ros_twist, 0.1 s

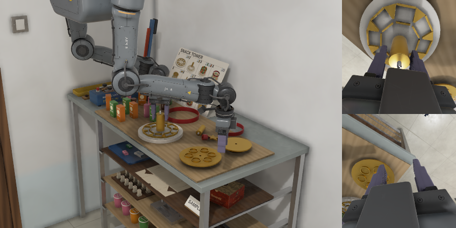R 332 -398 158, 0 0 -100, -74 -67 0, 57. L 369 85 98, -1 0 -100, 69 -72 0, 49. Base. Camera -731 -1584 935, 53 76 -38, 82 -57 1

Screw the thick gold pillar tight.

right_twist: {linear: {x: 0.000, y: 0.000, z: 0.000}, angular: {x: 0.00, y: 0.00, z: 0.00}}
right_gripper: {position: 0.057}
left_twist: {linear: {x: 0.000, y: 0.000, z: 0.000}, angular: {x: -0.02, y: 0.03, z: 2.15}}
left_gripper: {position: 0.049}
cmd_vel: {linear: {x: 0.000, y: 0.000}, angular: {z: 0.00}}
